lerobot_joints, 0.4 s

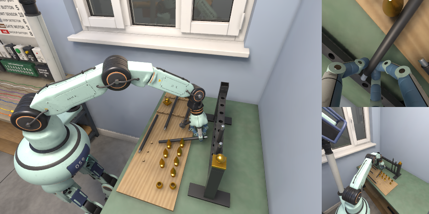R joints -29 59 59 -21 51 -64, 621 287 60, 22 -14 -96, -24 95 -20, 7, tips 0 -21 146, 5 4 146, -5 4 146. Torso joints 304. Base. Camera 646 -309 787, -27 69 -67, 95 32 -5
{"j1.pos": -29.2, "j2.pos": 59.2, "j3.pos": 58.9, "j4.pos": -21.3, "j5.pos": 51.2, "j6.pos": -63.5, "grip.pos": 5, "thumb_x.pos": 0.0, "thumb_y.pos": -20.8, "thumb_z.pos": 146.4, "index_x.pos": 5.4, "index_y.pos": 4.4, "index_z.pos": 145.8, "middle_x.pos": -5.0, "middle_y.pos": 4.2, "middle_z.pos": 146.2, "t1.pos": 303.7, "forward.pos": 0.0, "left.pos": 0.0, "turn_left.pos": 0.0}

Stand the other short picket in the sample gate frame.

{"j1.pos": -35.7, "j2.pos": 42.6, "j3.pos": 88.4, "j4.pos": -59.6, "j5.pos": 35.7, "j6.pos": -21.9, "grip.pos": 10, "thumb_x.pos": 0.0, "thumb_y.pos": 0.9, "thumb_z.pos": 135.2, "index_x.pos": -18.9, "index_y.pos": -10.1, "index_z.pos": 126.0, "middle_x.pos": 19.5, "middle_y.pos": -11.3, "middle_z.pos": 125.3, "t1.pos": 303.7, "forward.pos": 0.0, "left.pos": -0.1, "turn_left.pos": 0.0}
